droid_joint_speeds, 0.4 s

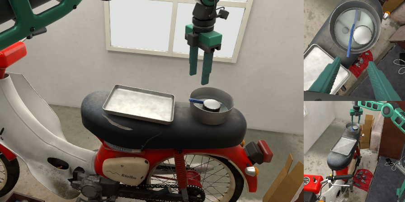R joints 37 65 18 39 41 61 -7, 951 -561 780, 10 -11 -99, -89 -46 -4, 61. Camera 237 -408 1106, 85 1 -53, 4 -100 6

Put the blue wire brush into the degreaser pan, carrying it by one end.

[0.04, -0.09, 0.05, 0.12, 0.02, -0.06, -0.01, 0.30]
